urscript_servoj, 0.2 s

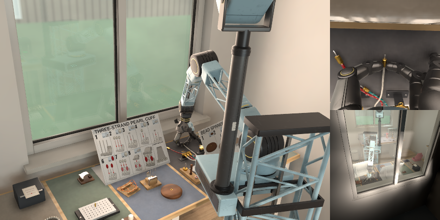R joints -16 60 -12 88 17 34 64, 793 97 3, 1 -1 -100, 37 -93 2, 4, tips 0 -16 157, 30 117 163, 0 11 160, -30 118 163. Torso joints 546. Camera -957 645 1054, 89 -21 -40, -21 -98 4
servoj([-0.2781, 1.0482, -0.2082, 1.5295, 0.2994, 0.5911, 1.1186])
rq_move(248)
set_thumb([0.000, -0.016, 0.157])
set_index([0.030, 0.117, 0.163])
set_middle([0.000, 0.011, 0.160])
set_ring([-0.030, 0.118, 0.163])
set_torso([0.546])

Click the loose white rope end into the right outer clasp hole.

servoj([-0.2745, 1.0219, -0.2054, 1.5411, 0.2996, 0.6093, 1.1135])
rq_move(255)
set_thumb([0.000, -0.014, 0.157])
set_index([0.030, 0.115, 0.165])
set_middle([0.000, 0.008, 0.158])
set_ring([-0.030, 0.117, 0.163])
